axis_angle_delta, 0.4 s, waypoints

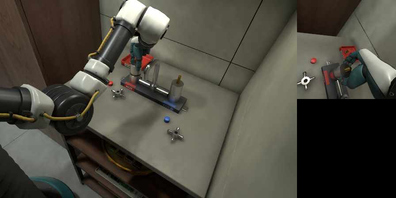R 605 -284 105, 1 0 -100, 77 64 1, 36, tips 15 20 124, 24 72 125, 6 71 125, -10 43 56, -22 42 51. Base. Camera 73 -540 500, 68 23 -70, 43 -90 11

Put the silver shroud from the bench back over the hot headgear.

position: 0.0 0.0 -0.7; rotation: -0.16 -0.96 -0.22 0.1; gripper: 2.2; thumb: 0.1 1.7 -0.3; index: -0.1 -0.8 -0.1; middle: 0.0 -0.6 -0.2; ring: 0.0 0.0 0.0; little: 0.0 0.0 0.0
